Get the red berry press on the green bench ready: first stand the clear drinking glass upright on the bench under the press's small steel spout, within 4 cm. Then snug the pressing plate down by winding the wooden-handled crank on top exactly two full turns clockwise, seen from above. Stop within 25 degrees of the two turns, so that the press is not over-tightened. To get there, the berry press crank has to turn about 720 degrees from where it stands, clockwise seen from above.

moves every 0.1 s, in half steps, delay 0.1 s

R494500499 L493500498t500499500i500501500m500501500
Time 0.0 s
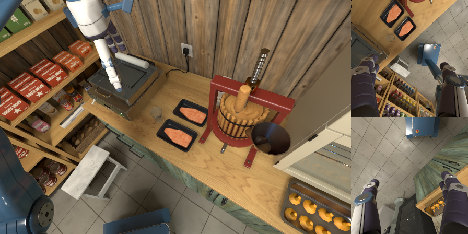C556 R523618163500600500479500598126t500425646i512574647m488574647e441533145 L457559331500600501520501402126t500575645i512426647m488426647e392537290

L502512496500502500500t500495500i500505500m500505500
L522540493500506500500
L539564488499510498500i500503500m500503500
L546576485497514500500t500493503i500505502m500505502
L546582481497514500500t500499500i500501500m500501500
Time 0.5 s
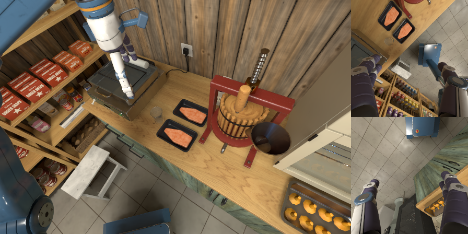C556 R522618163500600500479500598126t500425646i512574647m488574647e441533145 L464567329500600500514500401122t500570646i512431647m488431647e392537290

L543586477496514498500t500493502i500506502m500506502
L537586472496514498500t500487502i500511502m500511502
L531586469495514496500t500502499i500498499m500498499
L527586462494512495500t500498500i500501500m500501500
L523584460492510496500t500509497i500493498m500493498
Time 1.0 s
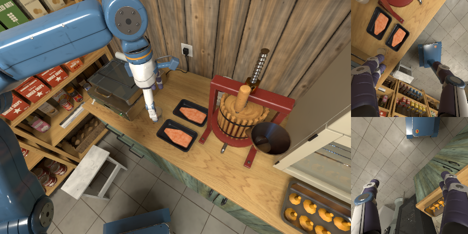C556 R523618163500600500479500598126t500425646i512574647m488574647e441533146 L476590323501600497501497400108t500562648i512437648m488437648e395539292

L516580458493510498500
L513578458493510498500
L506556465493506498500
L498524484496502498500
hold
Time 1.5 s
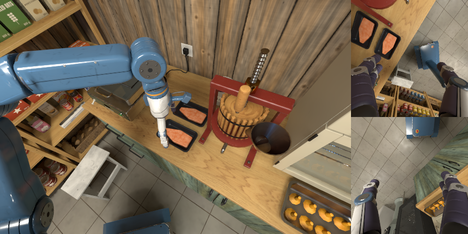C556 R523618163500600500479500598126t500425646i512574647m488574647e441533146 L481608313502600491493492401119t500569645i512432647m488432647e397540293

hold
hold
hold
hold
L490496500
hold
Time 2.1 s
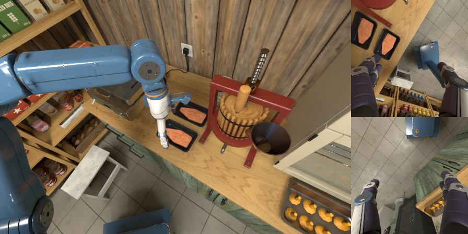C556 R523618163500600500479500598126t500425646i512574647m488574647e441533146 L481608313502600491493491401119t500569645i512432647m488432647e396540294

hold
hold
hold
hold
L496500501
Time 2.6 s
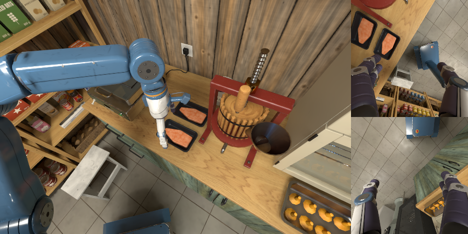C556 R522618163500600500479500598126t500425646i512574647m488574647e441533146 L480608313502600491493491401119t500569645i512432647m488432647e396540294

L498506501500498497500
L506514501500496493500
L514522499502496489500
L522530499502494486500
L528536497500492483500
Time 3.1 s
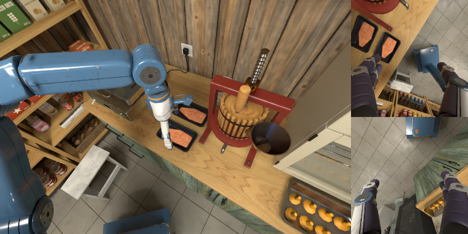C556 R522618163500600500479500598126t500425646i512574647m488574647e441533146 L484611313508599492494492400119t500569645i512432647m488432647e396541295

L534542495500490480500
L539546495499488476500
L542550493498486471500
L542552489497486470500
L544552485496484465500
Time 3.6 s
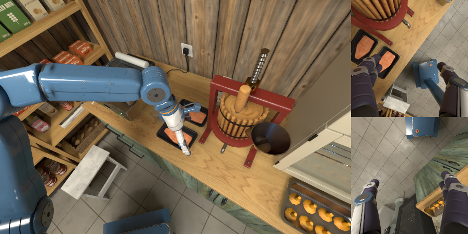C556 R523618163500600500479500598126t500425646i512574647m488574647e441533146 L496623311528596493502492400119t500569645i512432647m488432647e397543298

L542548483492482463500
L539544478491480462500
L533540477490480460500
L523534475490484457500
L510524467482482456500
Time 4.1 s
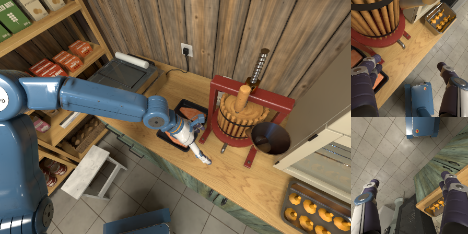C556 R523618163500600500479500598126t500425646i512574647m488574647e441533146 L510634306558581493513482402119t500569645i512432647m488432647e398548303

L497514467475482457500
L500494467483480445500
L491494482497474447500
L470498503501464459500
L463494518502466463500
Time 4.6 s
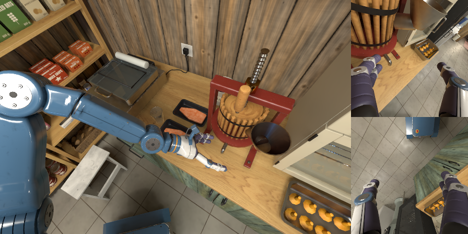C556 R523619163500600500479500598126t500425646i512574647m488574647e441533146 L518637299587550499521463410119t500569645i512432647m488432647e400554308

L460496533511464469500
L448508554519458478500
L432526572522450489500
L413546584521444502500
L390564590518438511500
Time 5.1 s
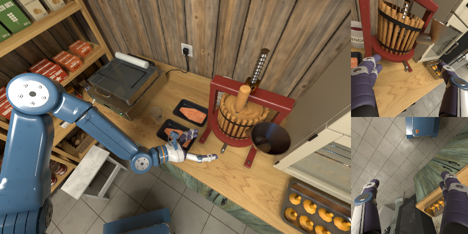C556 R523618163500600500479500598126t500425646i512574647m488574647e441533145 L507640310588530535545467417119t500569645i512432647m488432647e400562314

L369578592516434518500
L352584587511434522500
L345584577508434524500
L342576567507436522500
L349562552508442521500
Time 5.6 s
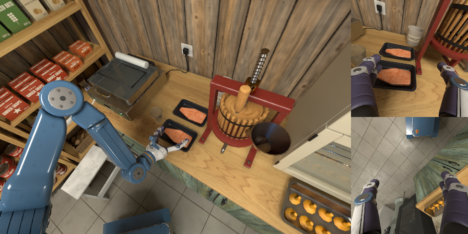C556 R522618163500600500479500598126t500425646i512574647m488574647e441533145 L474660330551536578586485451119t500569645i512432647m488432647e405573319

L365546540509452518500
L385532530509462516500
L411520522507472512500
L435510517504480509500
L461502512504488505500
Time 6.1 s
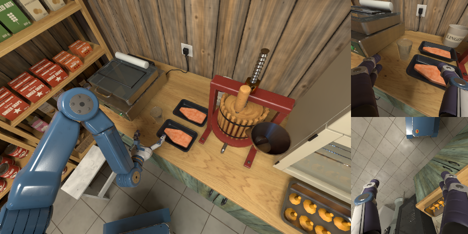C556 R522618163500600500479500598126t500425646i512574647m488574647e441533145 L446670336517535592598499482119t500569645i512432647m488432647e409582321

L480498510502496503500
hold
hold
hold
hold
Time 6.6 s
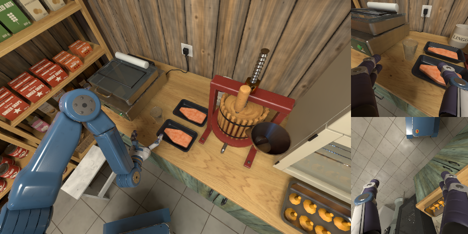C556 R523618163500600500479500598126t500425646i512574647m488574647e441533146 L444671337513534593599500486119t500569645i512432647m488432647e410583321

L493510530504500499500t500496501i500503500m500503500
L497524555510500500500t500494501i500510500m500510500
L500536573514500499500t500494500
L502538579513502498500i500504500m500504500
L503540580513502498500i500502499m500502499
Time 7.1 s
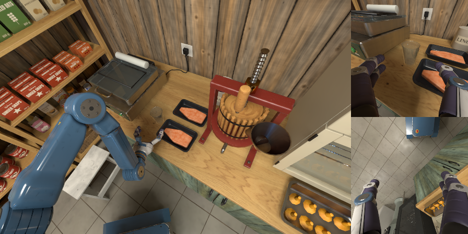C556 R522618163500600500479500598126t500425646i512574647m488574647e441533145 L445677348513527595599501486105t500563646i512441647m488441647e412588322

L502540579513502498500t500499500
L502534566513502498500t500498500
L501526552512500499500i500502500m500502500
L500514530t500497500i500500501m500500501
hold
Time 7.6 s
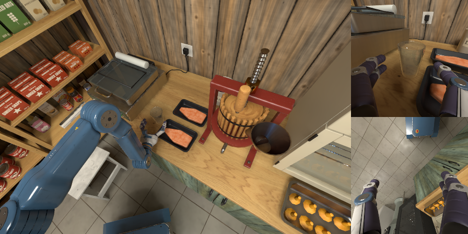C556 R523618163500600500479500598126t500425646i512574647m488574647e441533145 L447686364515515598599500485101t500561646i512443646m488443646e420597319

Lt500499500i500499500m500499500
hold
hold
hold
L495500524t500495500i500505500m500505500
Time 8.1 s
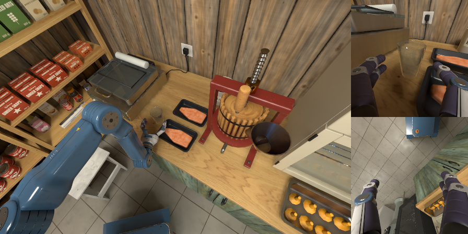C556 R522618163500600500479500598126t500425646i512574647m488574647e441533146 L447686365514516598599500485100t500559646i512442647m488442647e421598319

L497502542
L497504555i500505500m500505500
L498504557t500498500i500505500m500505500
L499502551t500498500i500504500m500504500
L500500540t500502500i500501500m500501500
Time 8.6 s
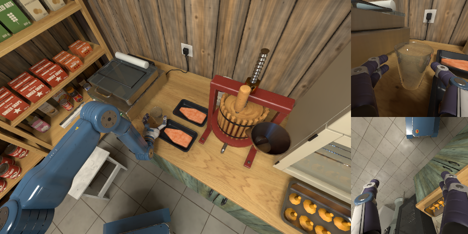C556 R522618163500600500479500598126t500425646i512574647m488574647e441533145 L448688377514515598599500486088t500554646i512449647m488449647e418600321

L498498521t500497500i500504500m500504500
Lt500496500i500501500m500501500
Lt500495500i500504500m500504500
Lt500496500i500505500m500505500
Lt500490500i500512500m500512500
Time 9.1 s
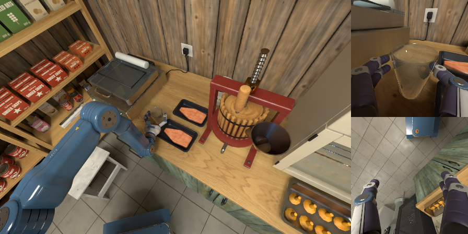C556 R523618163500600500479500598126t500425646i512574647m488574647e441533145 L449689379514516598599500485082t500551646i512452646m488452646e417600321

Lt500490500i500512500m500512500
Lt500491500i500512500m500512500
Lt500506500i500512500m500512500
Lt500503500i500501500m500501500
Lt500497499i500502499m500501499
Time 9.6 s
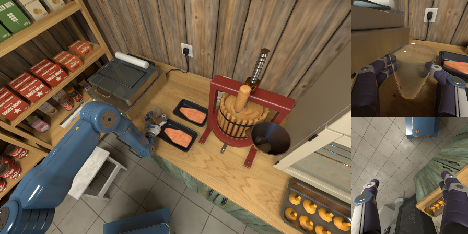C556 R523618163500600500479500598126t500425646i512574647m488574647e441533146 L449689379514516598599500485061t500545646i512466647m488467647e417600321

Lt500488499i500504499m500504499
L494494502t500484498i500510498m500510498
L494482502t500486498i500512498m500512498
L491468502i500513498m500513498
L490450503i500513498
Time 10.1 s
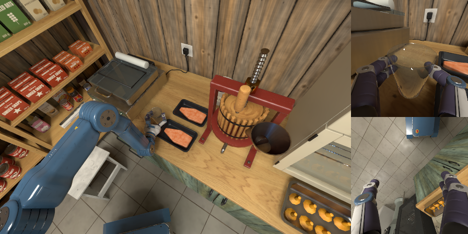C556 R523618163500600500479500598126t500425646i512574647m488574647e441533146 L449687379515516598599500485053t500538645i512469646m488468646e416600321

L487438502t500489499m500514498
L488434504
L488444504
L488462504
hold
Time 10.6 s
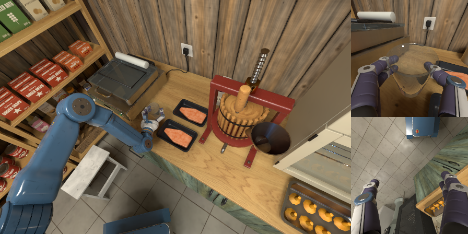C556 R522618163500600500479500598126t500425646i512574647m488574647e441533146 L449675379514516598599500486053t500539645i512470646m488468647e397596327

hold
hold
L488490501
hold
L492490493501504502500
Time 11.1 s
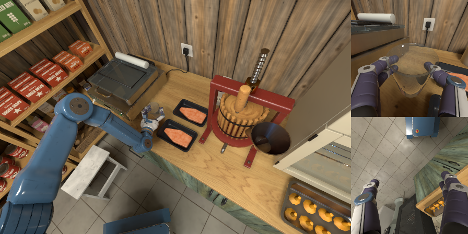C556 R523618163500600500479500598126t500425646i512574647m488574647e441533146 L449675379514515598599500485053t500539645i512470646m488468647e394596328

L504488479498510501500
L519486463498516501500
L531484449497522502500
L542486436497526502500
L553486427495530504500
